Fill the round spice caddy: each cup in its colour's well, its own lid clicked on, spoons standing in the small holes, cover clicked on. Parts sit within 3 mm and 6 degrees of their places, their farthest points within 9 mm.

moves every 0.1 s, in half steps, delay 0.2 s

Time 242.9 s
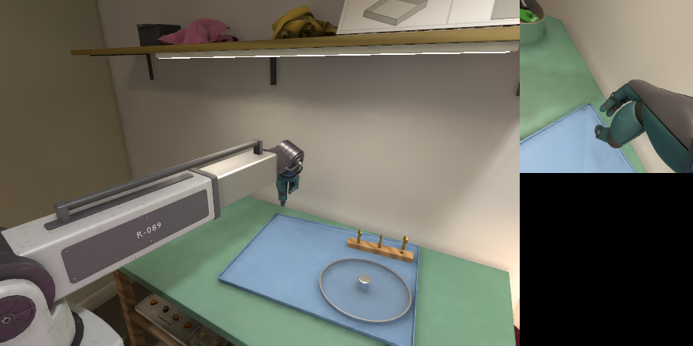C522 R519622480499600501510499599024t515528622i523567623m506568623r491532579l482532570e502572436

R621504434498540498500
R619506434498540498500
R619506434500540500500
R617506437500534500500
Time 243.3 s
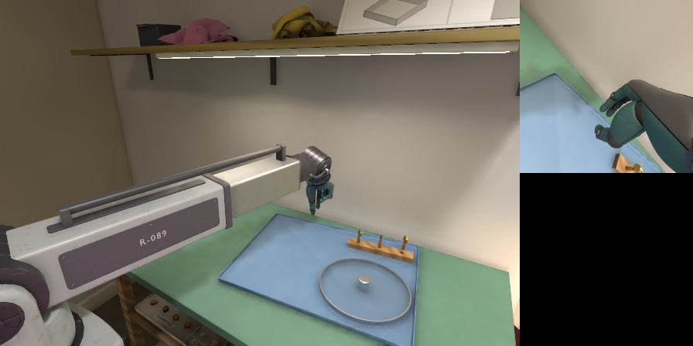C522 R540623468500600500535500594024t515528622i523567623m506568623r491532579l482532570e516573424

R610506440498526498500
R585510454498514498500
R558510470498506498500
R529508487
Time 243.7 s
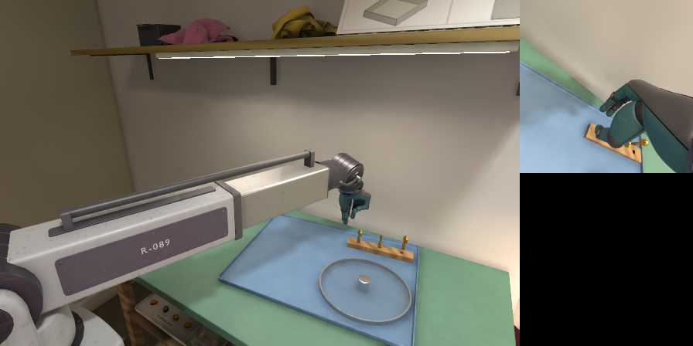C522 R564625454499600500556500583024t515528622i523567623m506568623r491532579l482532570e531574415

hold
R500500502
R500500502500500500500
R500500502
R500504502t500502500i500499500m500499500
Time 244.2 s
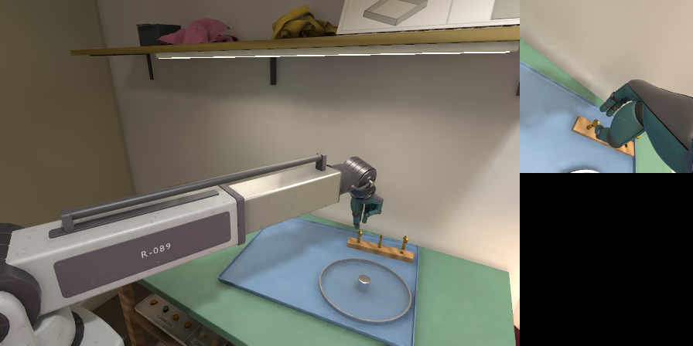C522 R572626450500600500559500581024t515528622i523567623m506568623r491532579l482532570e538575412

R500522502t500506500i500496500m500496500
R499540504
R499542504t500505500i500495500m500496500
R500532502t500505499i500495499m500495500
